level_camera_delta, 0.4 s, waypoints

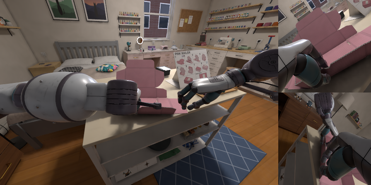R 214 266 314, -26 95 17, -95 -28 12, 8, tips 22 45 152, 30 73 154, 6 75 154. L -19 329 367, 1 97 24, -2 24 -97, 10, tips 22 -42 153, 30 -70 155, 6 -73 154. Base. Head 1 32. Camera 1183, 0 53 85, 100 0 0

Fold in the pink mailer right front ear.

R500500500500500500503t500496502i500501501m500500501 L501505501502500500490t499495500i500506499m500508500 B500500500 E500500
